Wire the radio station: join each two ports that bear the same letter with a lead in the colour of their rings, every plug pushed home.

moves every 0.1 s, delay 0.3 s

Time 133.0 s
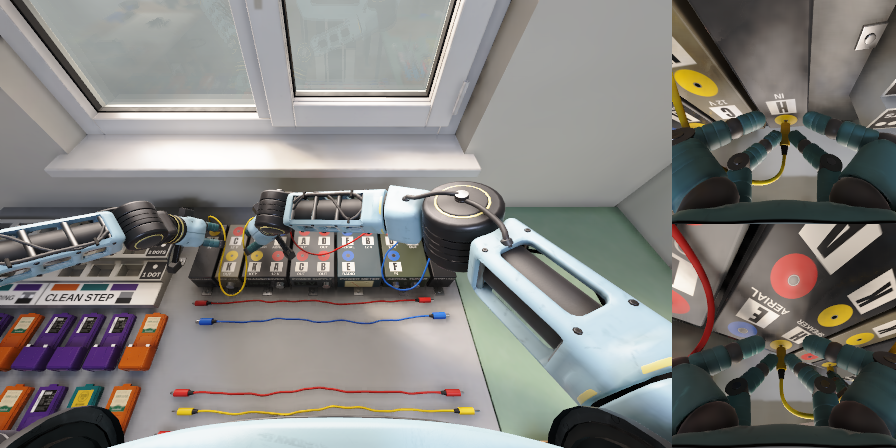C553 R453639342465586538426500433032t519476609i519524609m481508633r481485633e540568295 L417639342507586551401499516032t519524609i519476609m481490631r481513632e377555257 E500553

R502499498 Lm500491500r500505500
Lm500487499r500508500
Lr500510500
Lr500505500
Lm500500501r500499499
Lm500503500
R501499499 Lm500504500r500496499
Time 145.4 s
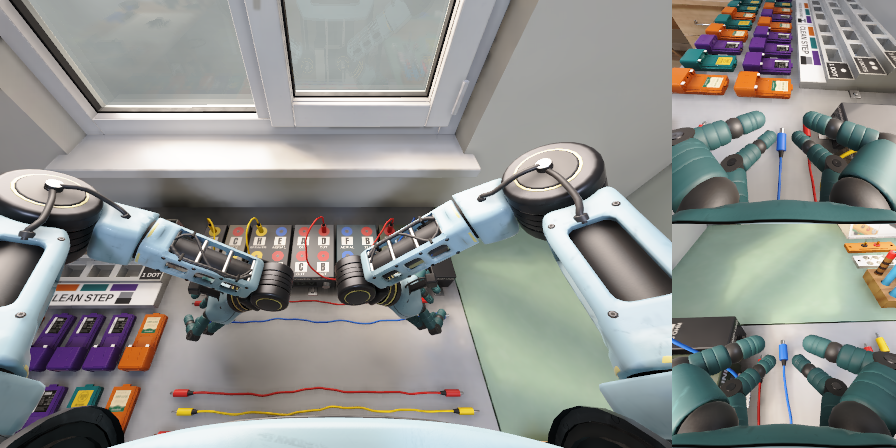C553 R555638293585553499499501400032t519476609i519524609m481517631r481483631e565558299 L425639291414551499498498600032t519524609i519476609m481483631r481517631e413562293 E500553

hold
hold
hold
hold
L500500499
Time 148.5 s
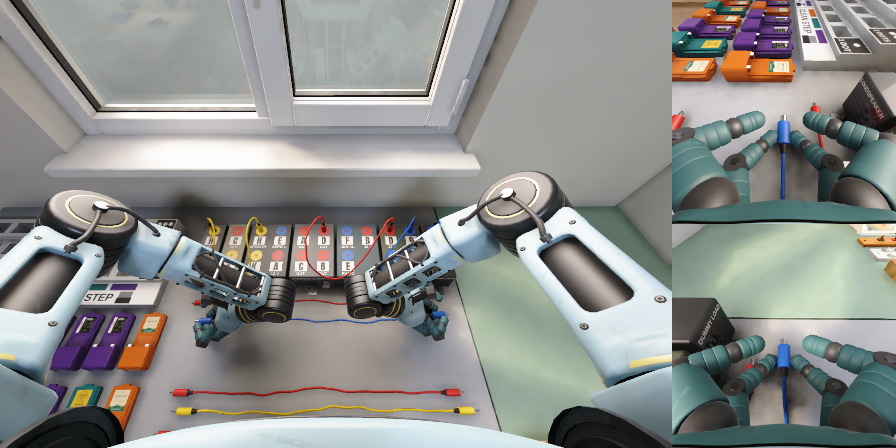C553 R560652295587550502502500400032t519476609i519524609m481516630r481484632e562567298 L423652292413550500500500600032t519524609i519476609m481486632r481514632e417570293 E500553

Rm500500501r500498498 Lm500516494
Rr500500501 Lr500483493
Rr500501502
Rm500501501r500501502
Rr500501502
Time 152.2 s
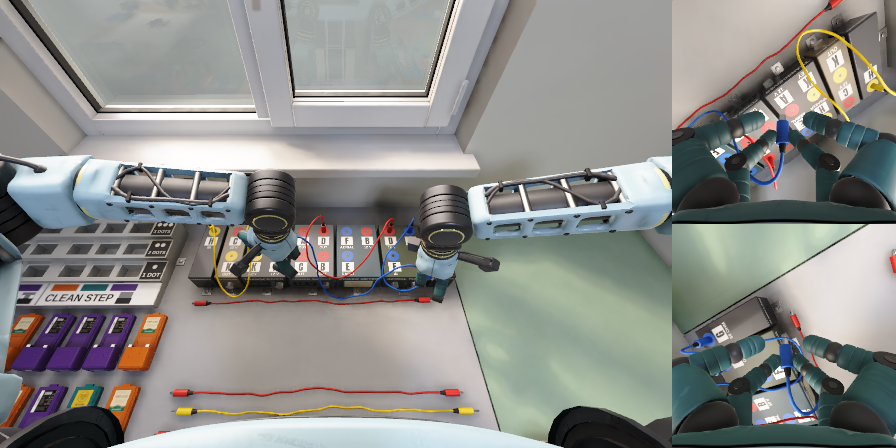C553 R550623307522597509455518412032t519476609i519524609m481516633r481490632e604541281 L468619316483597520418475551032t519524609i519476609m481485633r481512633e404550290 E500553

R484497527513514531500 L554493536517483479500
R483505529514514532500 L557500539512489485500
R485518527513512528500 L556516540507494492500
R487529522510510522500 L551532538
R491535514506506514500e497515505 L538546529
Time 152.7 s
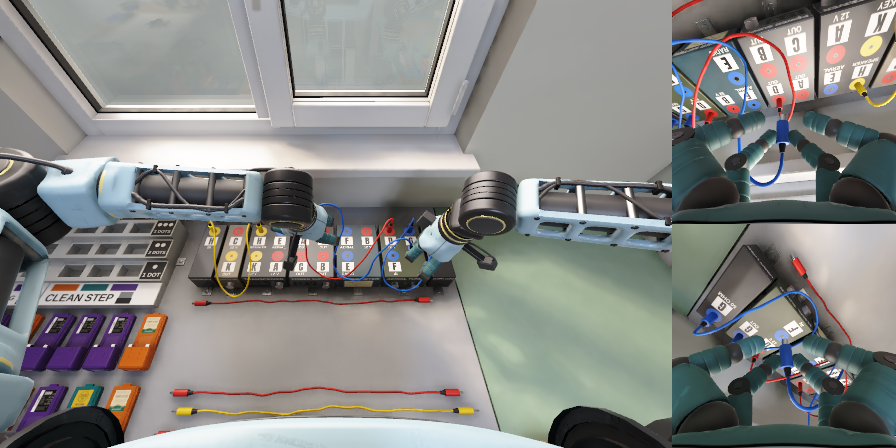C553 R544620317486596524435509425032t519476609i519524609m481516633r481490632e615545269 L488614329505589544402495521032t519524609i519476609m481485633r481512633e409553293 E500553

R494535507 L524552520
R496528502 L512544510
R497519499 L504532504
R498511498 L501519500
L499511499
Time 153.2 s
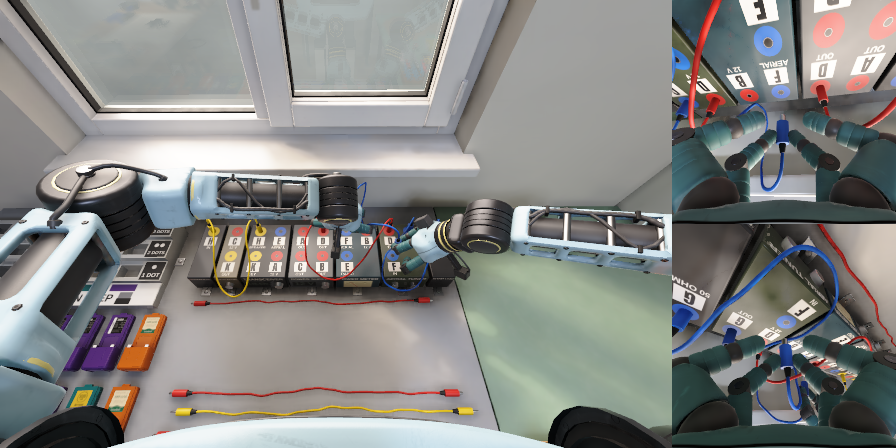C553 R539631325467587536426500433032t519476609i519524609m481516633r481490632e616551266 L504627342507587548401499516032t519524609i519476609m481485633r481512633e426561298 E500553

R500503499 L499505499
L499503499
hold
R499500499
hold
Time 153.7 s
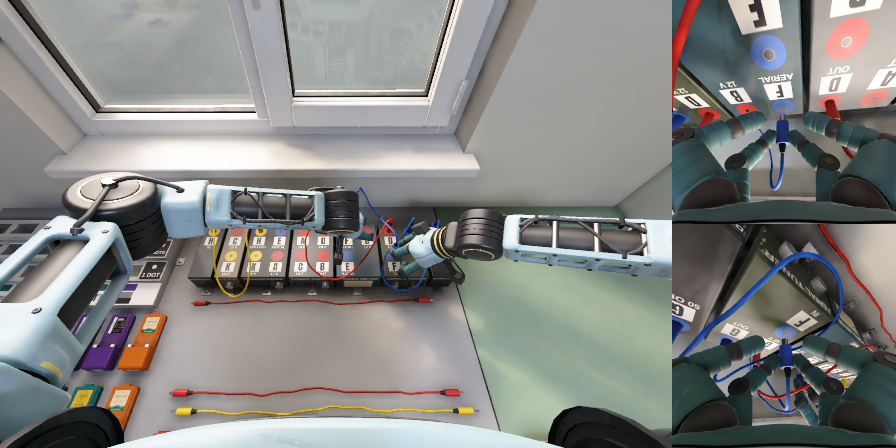C553 R539634325467587537426500433032t519476609i519524609m481516633r481490632e616553268 L505634343508587549401499517032t519524609i519476609m481485633r481512633e429566298 E500553

hold
hold
hold
R498499499 L498499499
hold
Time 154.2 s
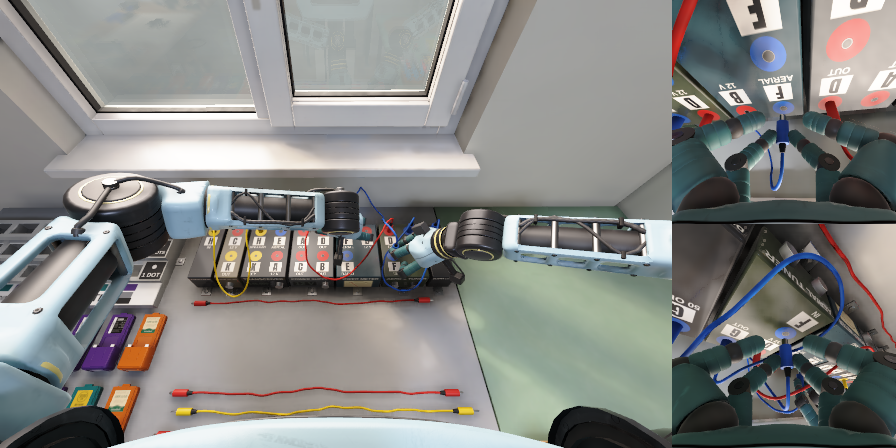C553 R539635325467587537426500433032t519476609i519524609m481516633r481490632e616553268 L505634343508587549401499517032t519524609i519476609m481485633r481512633e429566298 E500553

hold
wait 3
R500503498499500502500 L499503498501500500500
R500505499498500505500 L499506497502500500500
R500508499498500505500 L499509496
R500508499498500504500 L499509497502500500500
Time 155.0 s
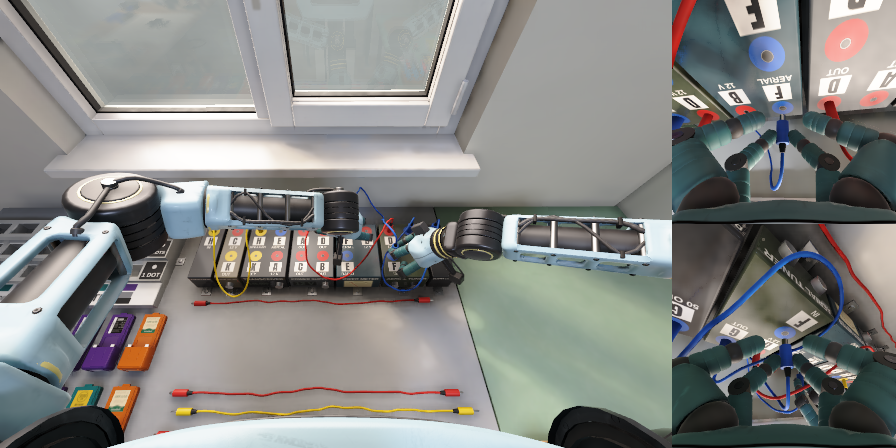C553 R539635325467587537426500433032t519476609i519524609m481516633r481490632e615553268 L505634343508587549401499517032t519524609i519476609m481485633r481512633e429566297 E500553

R500506498 L498507497
R501504497 L498505497
R499502497 L498502498
R497501498 L497502500
R496501500 L499502502
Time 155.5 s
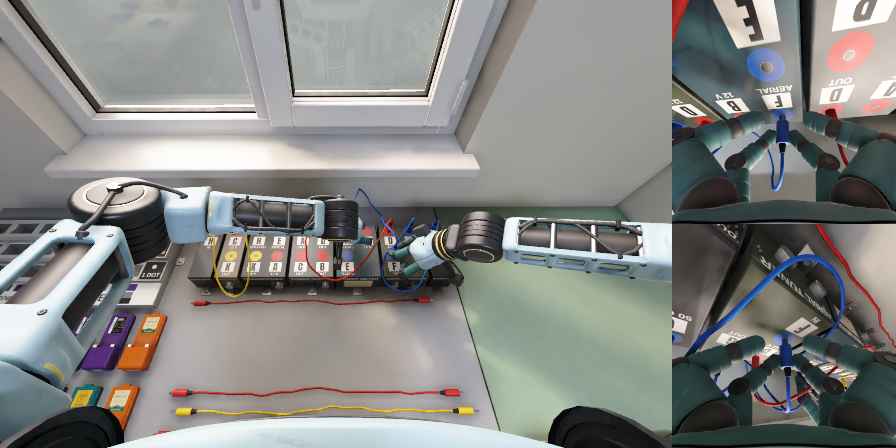C553 R539637325462586534426494433032t519476609i519524609m481516633r481490632e616554268 L505637342508586550401499517032t519524609i519476609m481485633r481512633e429568297 E500553

R497501502 L500502503
R499501502 L501501501
R501501501 L501501498
R501501499 L500501497
R500501498 L499501498
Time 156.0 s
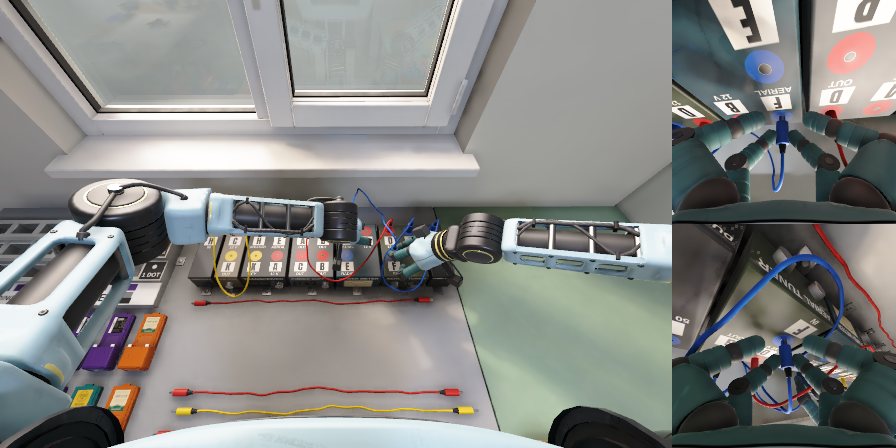C553 R539638325462586535426494433032t519476609i519524609m481516633r481490632e615555268 L505638343508586551401499517032t519524609i519476609m481485633r481512633e429568297 E500553

hold
L498500499
hold
hold
hold
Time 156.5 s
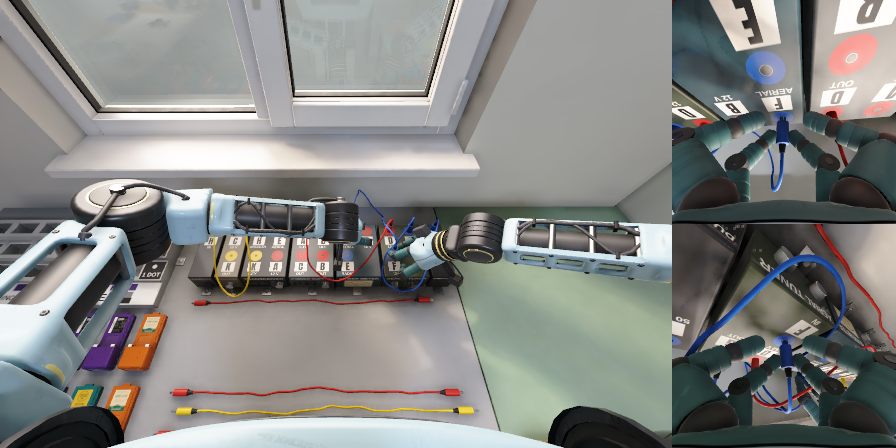C553 R539638325462586534426494433032t519476609i519524609m481517633r481490632e616555268 L505638342508586551401499517032t519524609i519476609m481485633r481512633e430568297 E500553

hold
hold
R499505499499500501500 L499504499
R500508500498500502500 L499507499
R500508500 L499508499
hold
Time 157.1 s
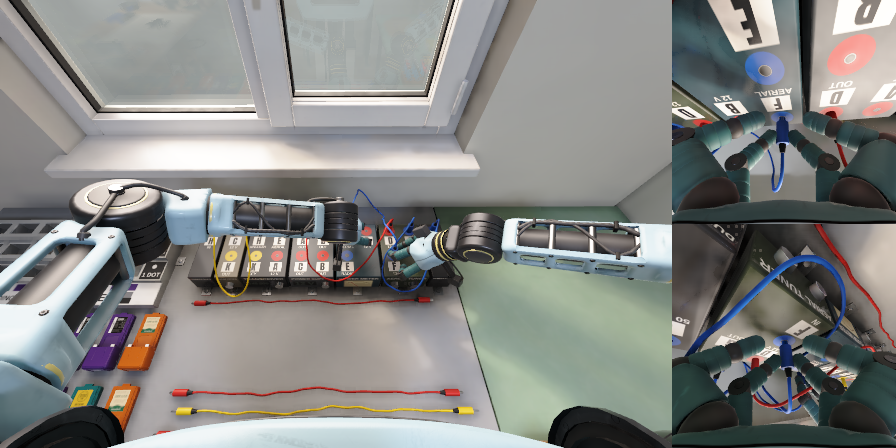C553 R539638325462586534426494433032t519476609i519524609m481517633r481490632e616555268 L505638342508586551401499517032t519524609i519476609m481485633r481512633e429568297 E500553

R500501499 L499502500500500500500
R499498499 L499498500e500496501
L499497500
R499498500
hold
